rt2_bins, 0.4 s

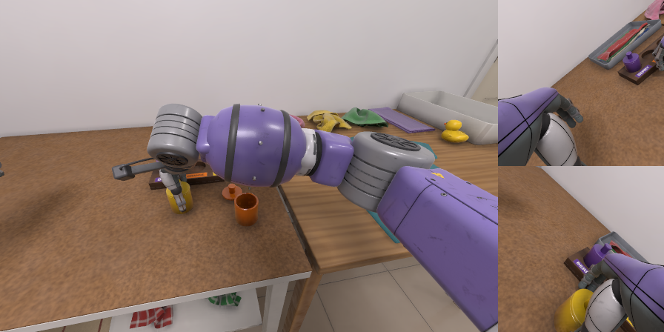R 583 79 43, 2 1 -100, 95 31 2, 70, tips 15 4 125, 21 89 126, 4 89 125, -13 90 121. L 524 364 162, 3 -1 -100, -99 14 -3, 72, tips 15 -3 124, 21 -90 126, 4 -90 125, -13 -91 121. Base. Head -11 35. Camera 213 -17 367, 80 -16 -58, -20 -98 0

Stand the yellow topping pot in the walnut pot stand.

0 128 128 128 128 128 128 97 128 133 128 128 125 128 128 122 128 128 121 128 128 128 128 128 128 128 62 128 128 128 128 128 128 128 128 128 128 128 128 128 128 128 128 128
